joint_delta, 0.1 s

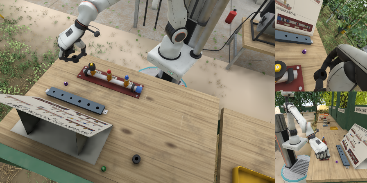R joints 33 15 100 6 33 -32, 629 -307 67, 0 -1 -100, 94 -34 0, 15, tips 24 40 154, 25 90 156, 9 64 89, -14 60 80, -31 59 72. Torso joints 399. Camera 946 340 767, -47 -29 -83, -64 76 9

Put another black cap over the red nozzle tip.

R515488481597589274485t500507498i501493497m500499500r500500500l501500500
